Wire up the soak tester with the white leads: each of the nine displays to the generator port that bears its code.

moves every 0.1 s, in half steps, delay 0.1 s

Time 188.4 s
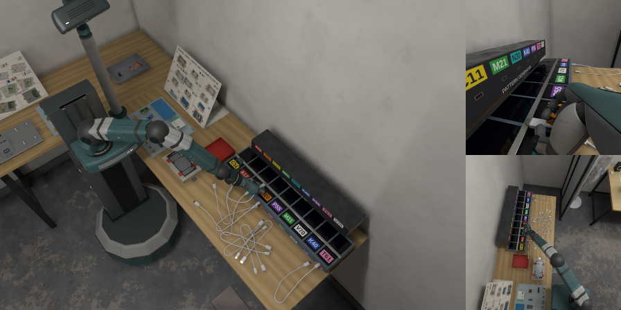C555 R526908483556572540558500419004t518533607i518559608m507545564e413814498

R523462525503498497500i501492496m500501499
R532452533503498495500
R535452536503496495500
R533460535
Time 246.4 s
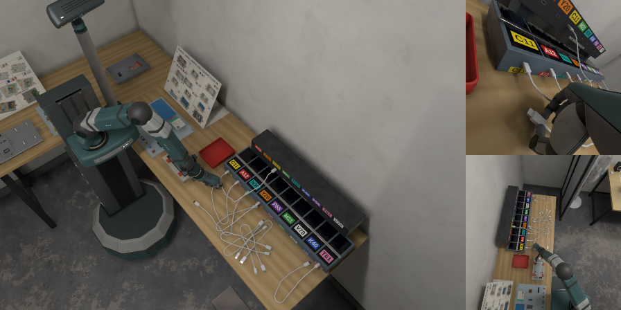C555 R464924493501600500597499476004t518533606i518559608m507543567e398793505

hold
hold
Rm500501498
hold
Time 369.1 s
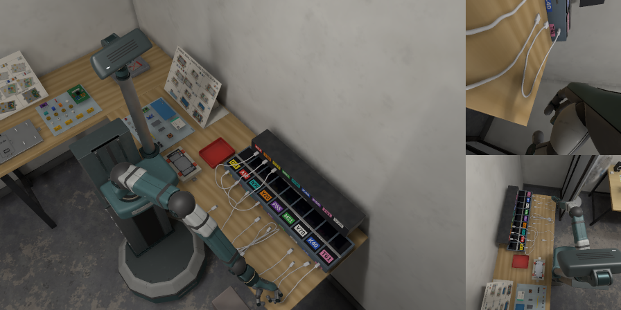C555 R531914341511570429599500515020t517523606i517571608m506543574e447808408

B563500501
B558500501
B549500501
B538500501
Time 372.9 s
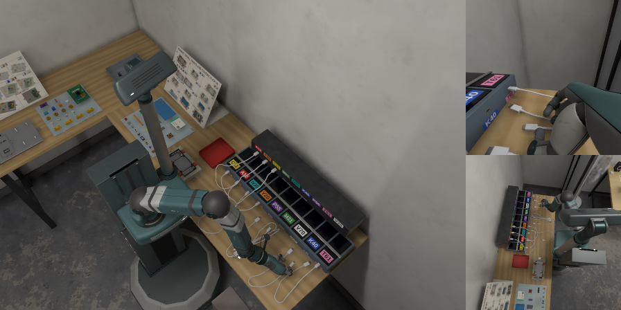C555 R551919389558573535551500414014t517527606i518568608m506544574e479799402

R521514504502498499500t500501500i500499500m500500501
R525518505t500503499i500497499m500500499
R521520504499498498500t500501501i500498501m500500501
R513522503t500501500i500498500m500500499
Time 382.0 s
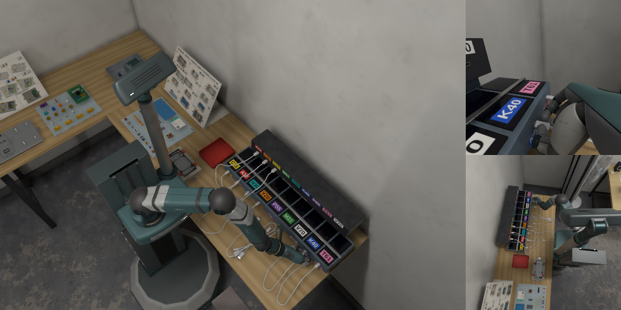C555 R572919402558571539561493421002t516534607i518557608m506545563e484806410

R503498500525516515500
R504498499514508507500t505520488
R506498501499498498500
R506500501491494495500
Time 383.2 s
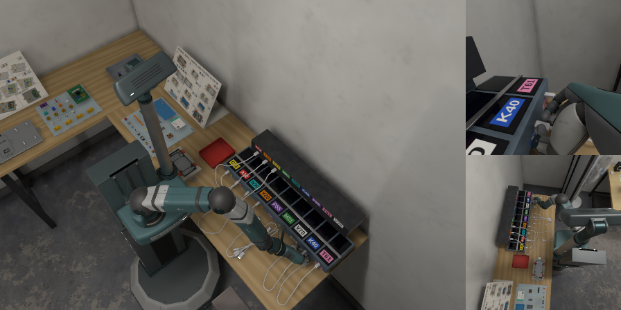C555 R571919402557571542558503418002t517534607i518557608m506545563e483805410

R500500500
hold
hold
hold
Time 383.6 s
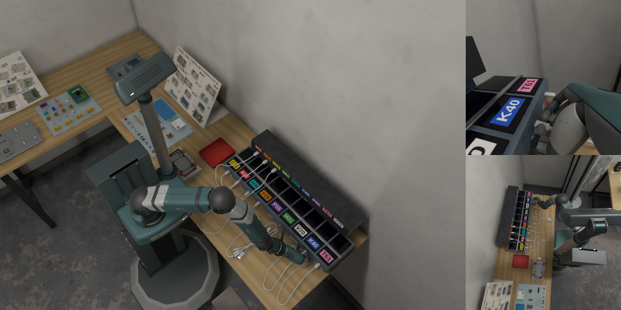C555 R571919402557571542558503418002t517534607i518557608m506545563e483805410

hold
R500500500
hold
hold
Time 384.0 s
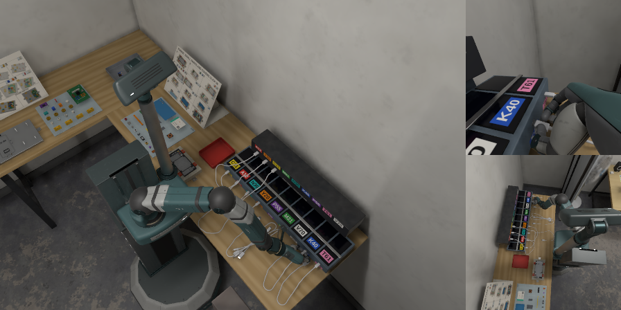C555 R571919402557571542558503418002t518534607i518557608m506545563e483805410

hold
Rt502513493i502489493
Rt500502499i500498499
Rt500498500i500502500
Rt500496500i500504500
Rt500493500i499509500m500500502
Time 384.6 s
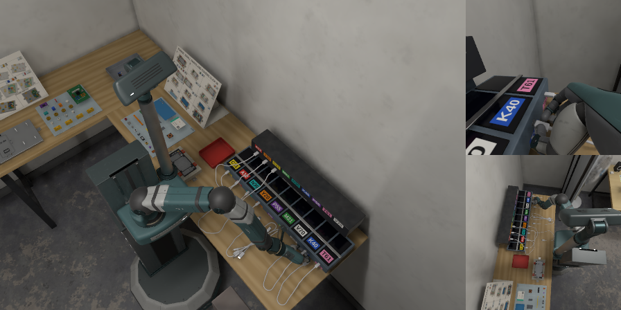C555 R571919402557571542558502418003t518533607i518557608m506545563e483805410

Rt500496500i499507500m500499505
Rt500499500m500498507
Rm500499507
Rm500500506
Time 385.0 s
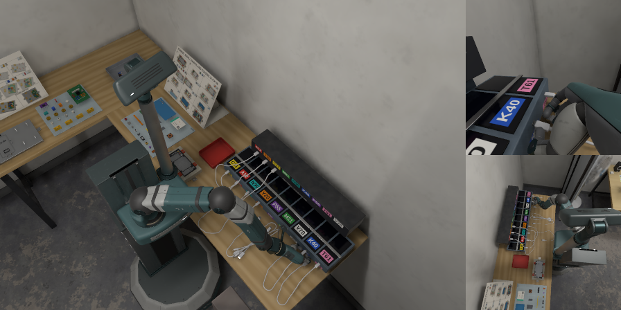C555 R571919402557571542558503418010t517529607i517565608m506543569e483805410

R499502496
R496506493i500499499
R490508490500502500500m500500501
R487508490m500500501
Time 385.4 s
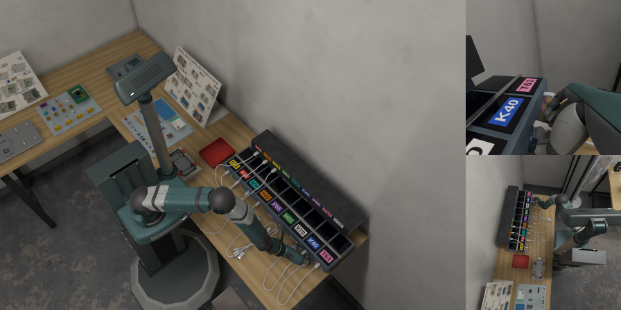C555 R571919402557571542557502418010t518529607i517565608m506544573e483805409

R486506493
R491506495
R495504497500500500500
hold
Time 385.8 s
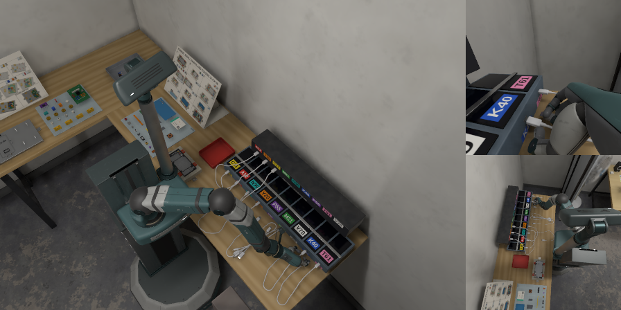C555 R569921400557571541557502418010t518529607i518565607m506543574e483806408

hold
R499498498t500503499i500497500
R497498500t500505499i501495500
hold
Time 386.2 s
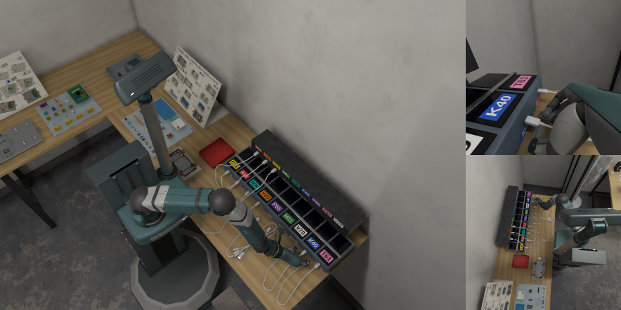C555 R568921400557571541556502417008t518530606i518563608m506543574e483806408

Rt500503500i501495500
Ri500495500
Rt500502500i500495500
Rt500502500i500495500
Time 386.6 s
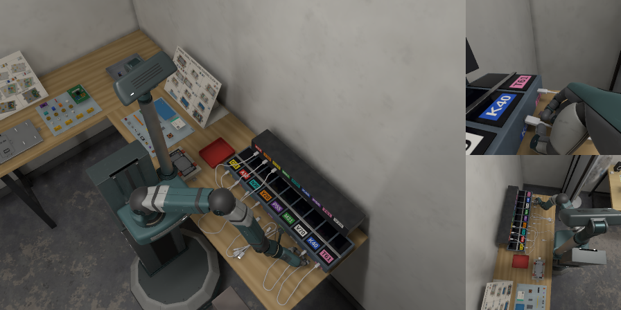C555 R568921400557571541556502417001t518534606i519557608m506543574e483805408

Rt500498500i500499500
Rt501506497i501494496m500500499
Rt502513492i503488491m500500497
Rt503518489i504484488
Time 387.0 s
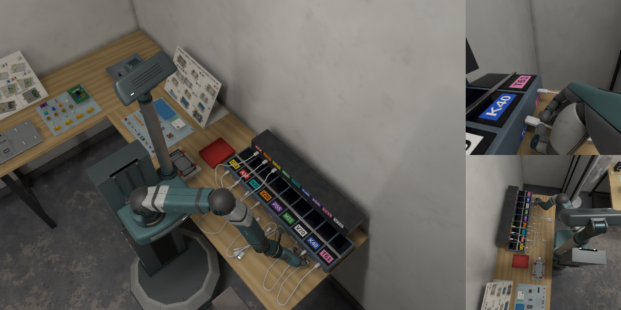C555 R568921400557571541556502417001t517534606i519556608m506543573e483805408

Rt502518489m500500497
Rt502519489i504482488m500500497
Rm500500497
Rm500500497
hold
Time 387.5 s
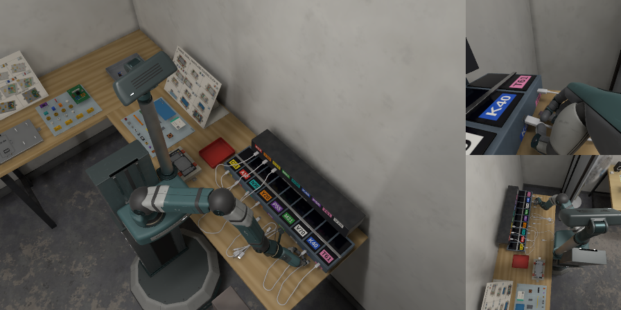C555 R568921400557571541556502417000t517535607i518556609m506544569e483805408

Rt503519488i504482487m500500497
hold
R503498500m500500497
R506496501
R508494504
R512494505m500501499
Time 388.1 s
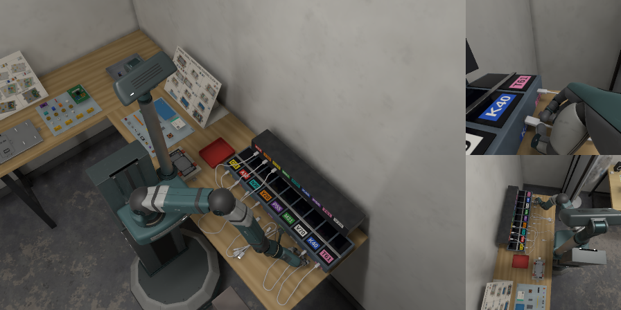C555 R568921400557571541556503417000t517535607i519556609m507544564e483805408

R514496507
R513496510499498498500
R512498511
hold
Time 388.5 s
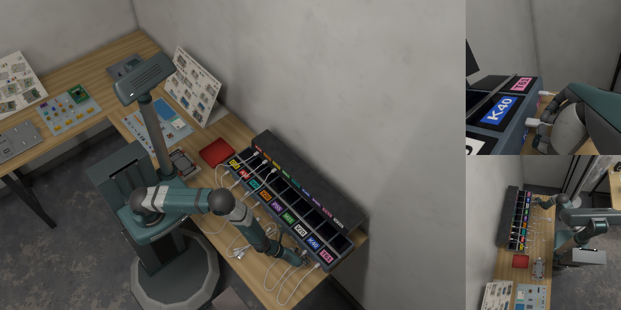C555 R569920400557571542557502418000t516535606i518556609m507545563e483805409

hold
hold
R508500506t502511494i502489493
R505500503500500500500t500501500i500499500
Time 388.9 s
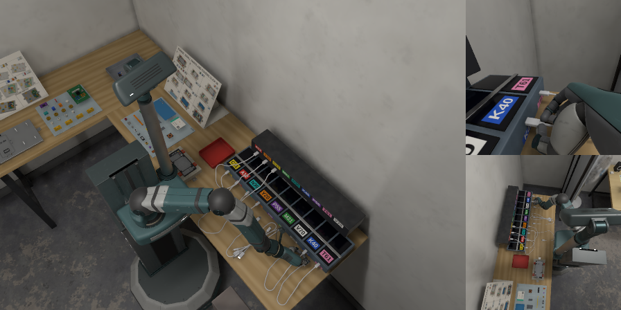C555 R569920400557570542557502418001t516535607i518556608m507545563e483805409

R504500502t500498500i500502500
R500500497t500495501i499504500
Rt501493500i499509500m500499502
Rt501493500i499508499m500499506
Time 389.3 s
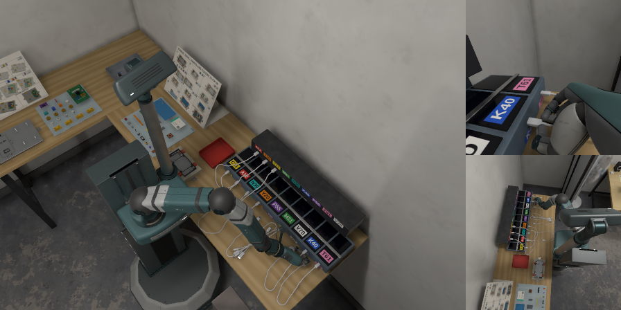C555 R570920401558570542557502418003t516533607i518558608m507545563e483805409

R497500497500500500500t501498499i499504499
Rt501501500m500500506
Ri500499500m500500505
R500500500m500500505
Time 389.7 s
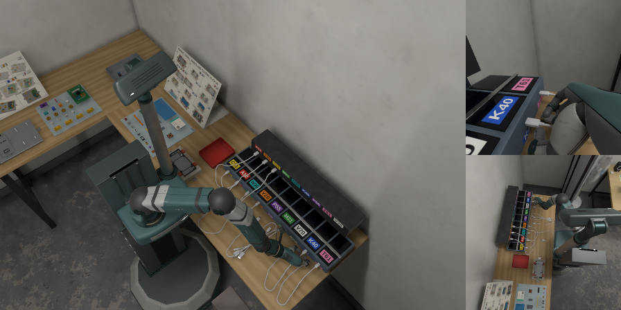C555 R569920400558571541557502418011t517528606i517565608m507543569e483805409

R501500502t500499500i500501500
R498496501i500501500
R496490498
R492480491
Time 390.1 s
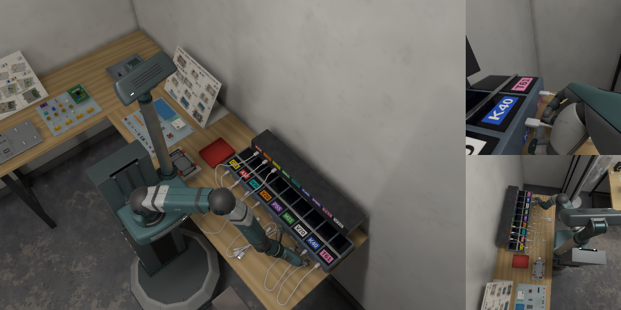C555 R569920400558570541557502418011t517529607i517565608m507543574e483805409

R488474482497502503500
R484476464492500506500
R480486447488498510500
R479504430481496515500
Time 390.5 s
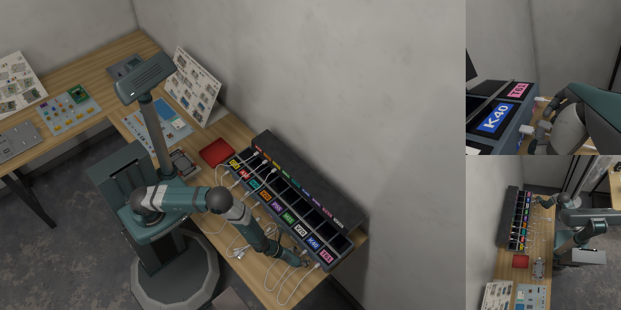C555 R567915396556573539556501417011t517528607i518566608m507543574e481800407

R478520420478494518500
R480532426480494516500
R483538439485496513500
R487538459489496509500
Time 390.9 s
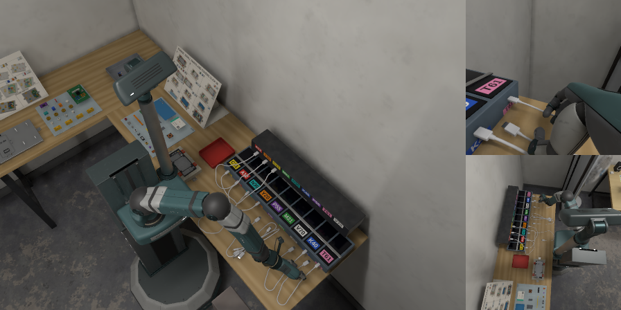C555 R562919381547583530559496419011t517528607i518566608m507543574e479800400

R491536476495498507500
R497524490
R499516496
R500506497
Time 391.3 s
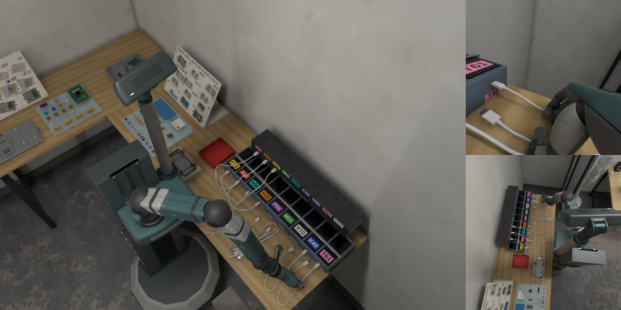C555 R561926376542587527561495421011t517528607i518566608m507543574e480806397

hold
hold
hold
R494500492500502500500t500501500
R486500483500504500500
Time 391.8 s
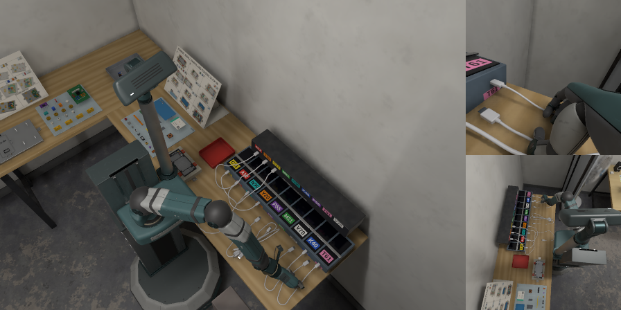C555 R561927375542587527560495421012t518528607i518566608m507543574e480806396

R477500472500506500500
R471500464500508500500
R467502460500508500500t499500500
R467500460499508498500
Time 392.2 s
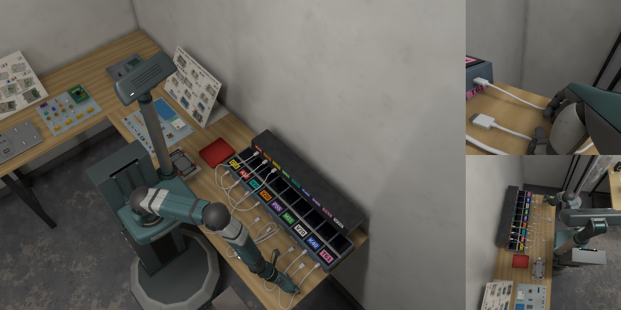C555 R556927369543587525557495418011t518529607i518566608m507543574e479805394

R467500460499508498500
R466500461500508500500
R463502461500510500500
R463502461500510500500
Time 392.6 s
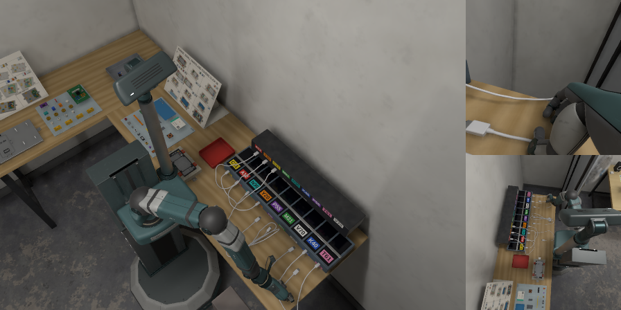C555 R549927361545586522552495414011t518529607i518566608m507543574e476804389

R464500462500510500500
R465500467500508500500
R470496473500506500500
R479488481500504500500
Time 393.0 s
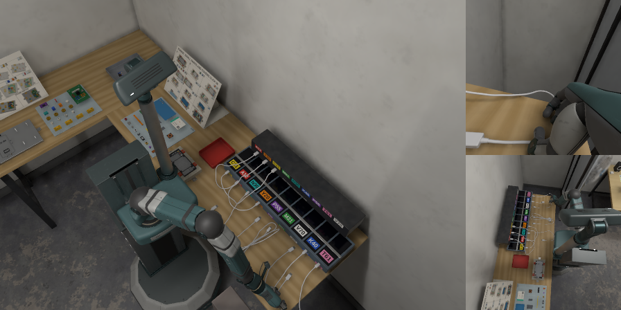C555 R542927354547586519546495411011t518529607i518566608m507543574e473803385

R488472489t499499500
R496460495
R500460500
R500470500t501500500
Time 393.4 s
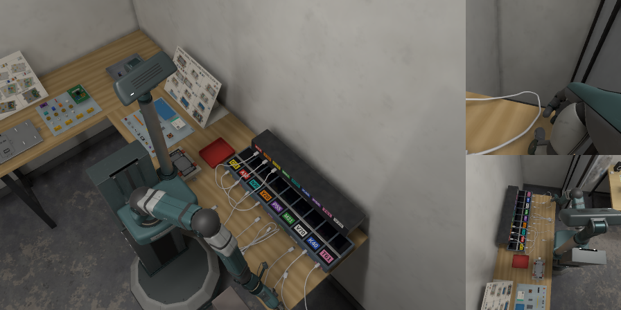C555 R540921352547586518544495411011t517528606i518566608m507543574e471798384

R500484500
hold
hold
R500500500500500500500
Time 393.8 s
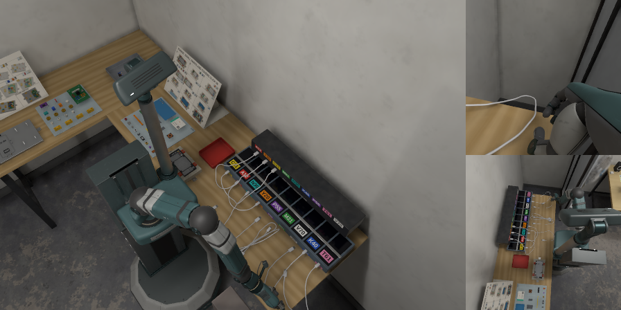C555 R540918352547586518544495411011t518528606i518566608m507543574e469795385

hold
hold
R504498512502498499500
R507498528502498496500
R513496551502496493500
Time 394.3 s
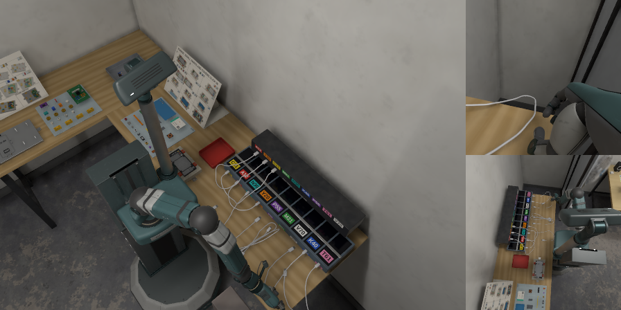C555 R540918353547586519545495411011t518528606i518566608m507543574e469795385

R518496573505494491500
R524498589507492489500
R524502596505490488500
R523506600507490486500
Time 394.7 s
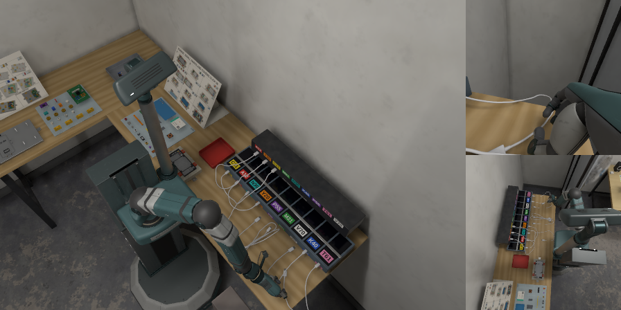C555 R544917366551583523548495412011t518528606i518566608m507543574e472794391

R521510599508490488500
R518520589507490489500
R515530573507492489500
R511536551
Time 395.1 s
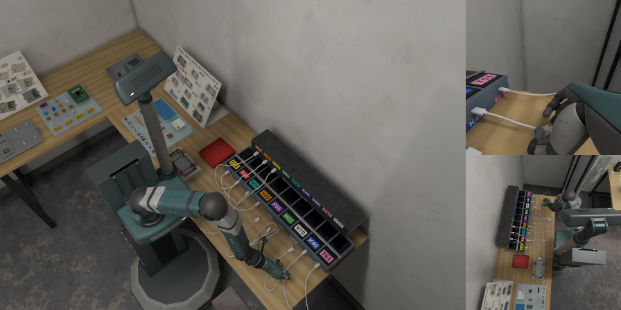C555 R548919386556577531554494416011t518528606i518566608m507543574e478797400

R507534531503496497500
R503526516502498499500
R501516504
hold
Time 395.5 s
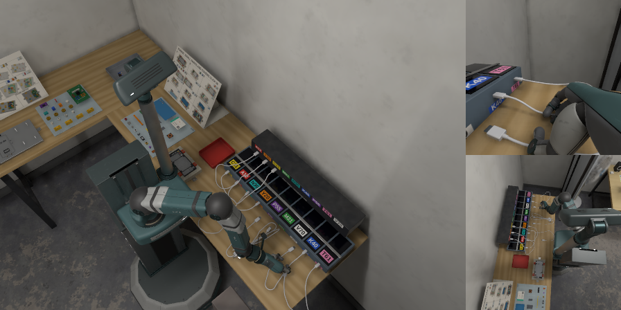C555 R549925393557574534556495417011t518528606i518566608m507543574e481804403

R500506500
hold
hold
R496504498
R491504492501502502500m499501501
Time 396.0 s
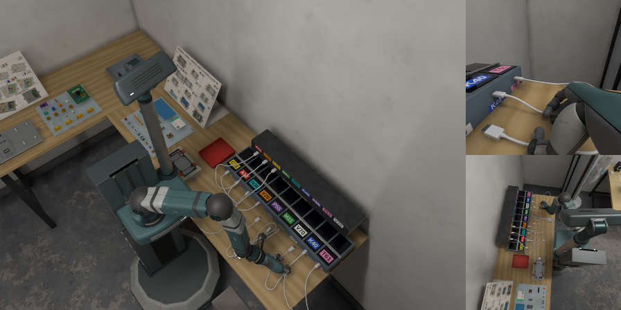C555 R550926393558574534556494417011t518528606i518566608m506543574e482805403

R482504481503506500500
R476504471503508500500
R468502464501510502500i499500500
R466502461501510502500
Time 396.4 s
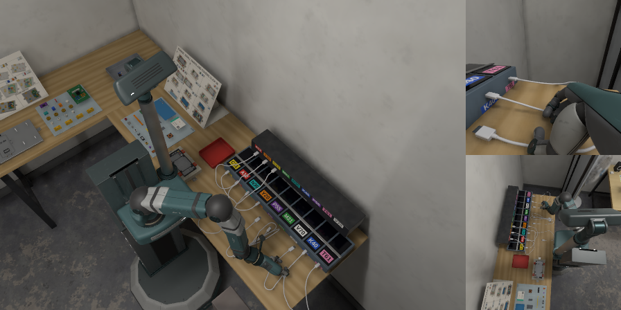C555 R547926390559574532554494416011t518528606i518565608m505544574e481805401

R466504461501510502500
R466504461501510502500m501500500
R467500463500510500500
R469498466502510499500
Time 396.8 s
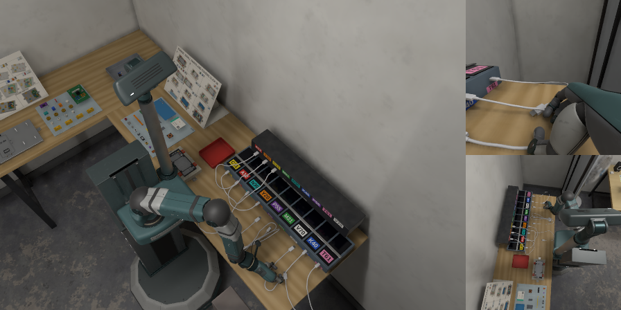C555 R540926382560575529548495412012t518528606i517566608m506544575e479804396

R477494475500508500500t499500500
R486486483
R492470491
R497460497
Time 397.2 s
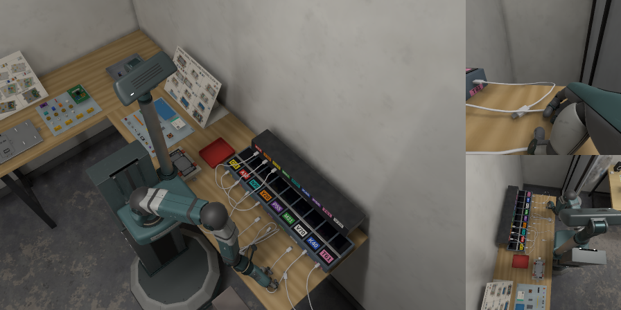C555 R536924376562574526544495410011t517528606i517566608m506544575e476800393

R499464498
R500474500
R500486500
hold
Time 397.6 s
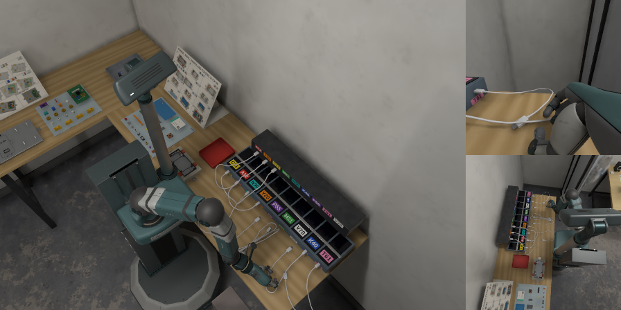C555 R535918376562575525543495410011t517528606i517566608m506544575e474796393

hold
hold
R510498512502498499500t501505500i501495500
R520498528502494499500
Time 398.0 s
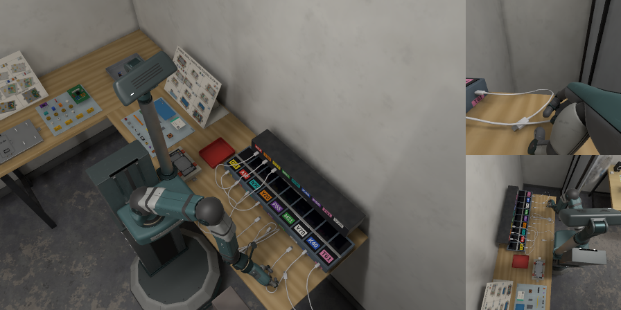C555 R536917376562574526543495410011t517528606i517566608m506544575e474795394

R538498549500488500500t500504500i500495500
R549502566500484500500t500502500i501495500
R554514575500482500500i501495500
R548526572500484500500t500502500
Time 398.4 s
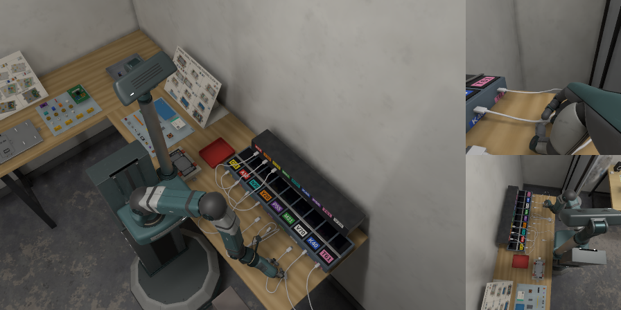C555 R544917387560574531551495414003t518533607i518559608m506544575e476796399

R535538552500488500500t500503500i500498500
R521538532t500503500
R509530514t500501498i500497498m500500499
R502520506500498500500t500502500i499500500
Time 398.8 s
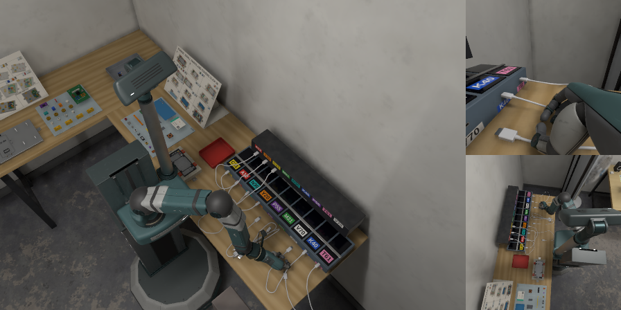C555 R550925397557574536557495418000t518536607i519556608m506544575e481803405

Rt500502498i500497498
R500504500500500500500t500501501i500502501
Rm500500501
hold
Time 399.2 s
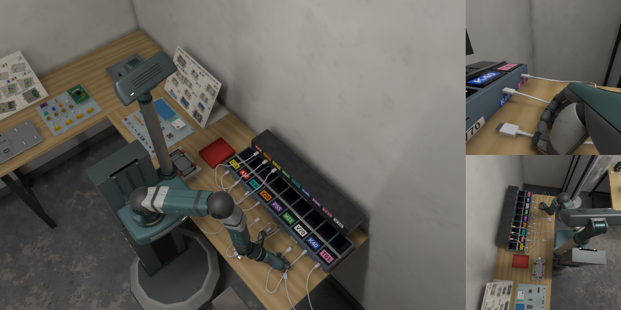C555 R550927397557574536558495418000t518538606i519555607m507544574e482805405

hold
R493500495500502500500
R487500487
R477500478500506500500
R472500472500506500500
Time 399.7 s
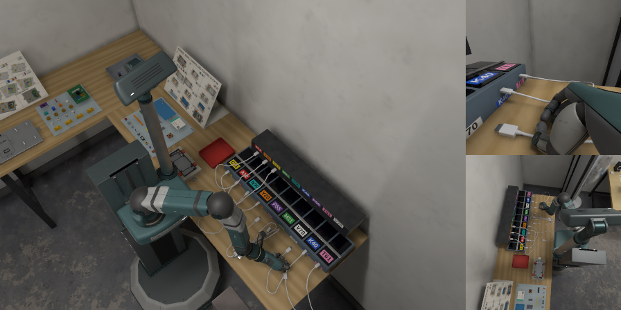C555 R549927396557574535557495418000t518537607i519557608m507544575e482805404

R466500468500508500500t499500500
R463502468500508500500
R465502469500508500500
R465500469500508500500
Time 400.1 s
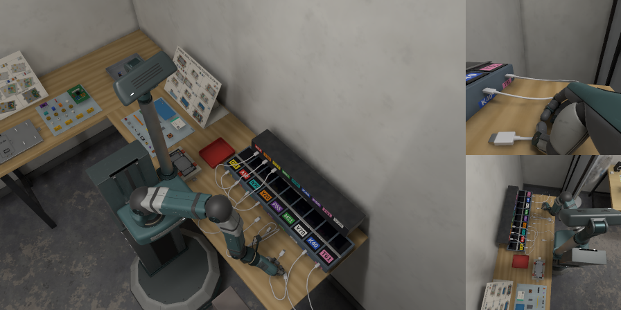C555 R542927390559574532552495415000t518537607i519557608m507544575e481804400

R463500471500508500500
R464498472500508500500
R475494482500506500500
R486484489
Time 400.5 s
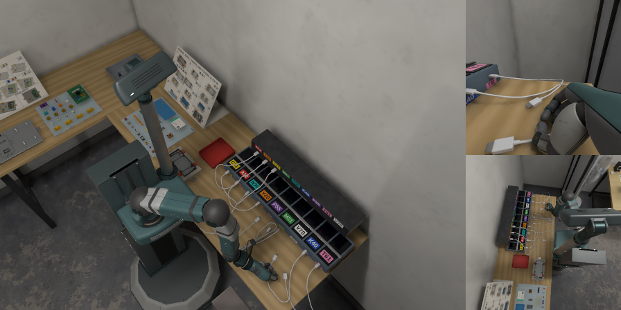C555 R535926384561574529547495412000t518537606i519557608m507544575e479803396

R495470494
R499460498
R500462500
R500472500
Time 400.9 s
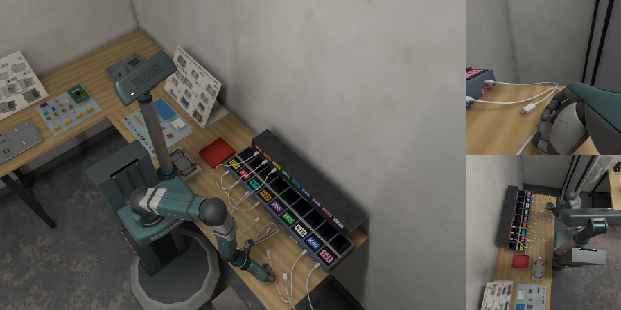C555 R533921382561574528546495411000t517537606i519557608m507544575e476798395

R500486500
hold
hold
hold
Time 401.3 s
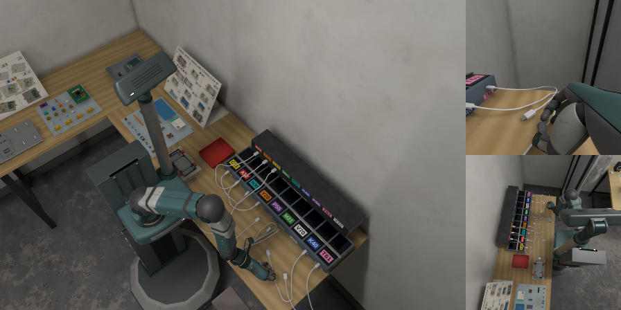C555 R533917382561574528546495411000t517537606i519557608m507544575e475795396

B497500500
B488500500
B476500500
B463500500
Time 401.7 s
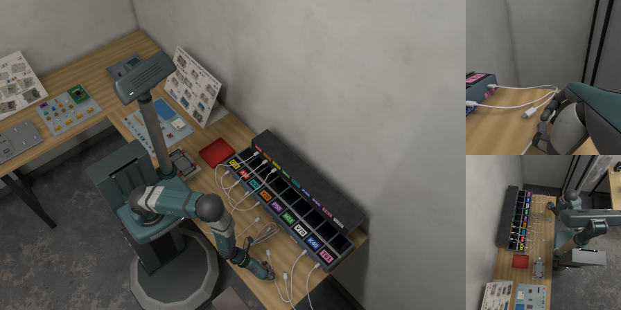C555 R532918384561574528546495411000t517537606i519557608m507544575e474795397

B451500500
B442500500
B437500500
B434500500
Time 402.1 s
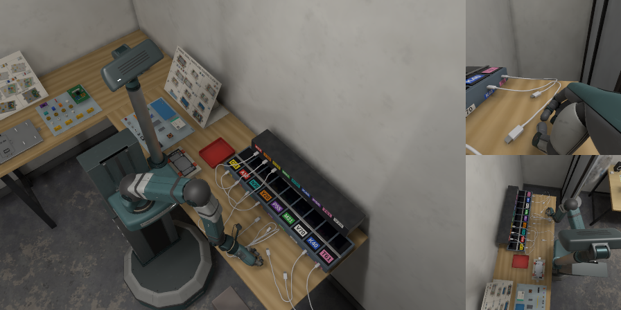C555 R516917403561574528546495411000t517537606i519557608m507544575e458795417

B433500500
B436500500
B442500500
B450500500
